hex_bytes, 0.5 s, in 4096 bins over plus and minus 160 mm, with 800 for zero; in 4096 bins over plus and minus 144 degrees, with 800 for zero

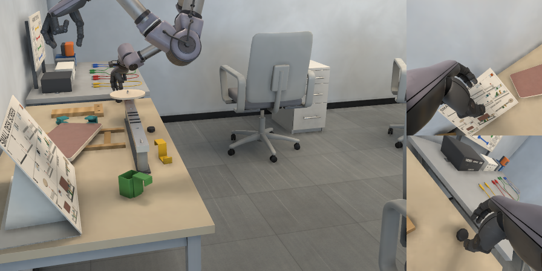R -435 519 2138, 0 100 0, -56 0 83, 49, tips 15 15 124, 23 79 125, 5 79 125, -11 40 66, -27 38 59. L -388 164 1241, 0 100 0, 97 0 23, 52, tips 15 -13 124, 24 -80 125, 5 -81 126, -11 -40 66, -27 -37 60. Base. Camera 1336, 0 34 94, 100 1 0

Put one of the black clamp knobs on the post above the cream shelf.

7FF801A0D8008008007C7800800800800800800800800800800800800800800800800800800800800800727800800800800800800800800800800800800800800800800800800
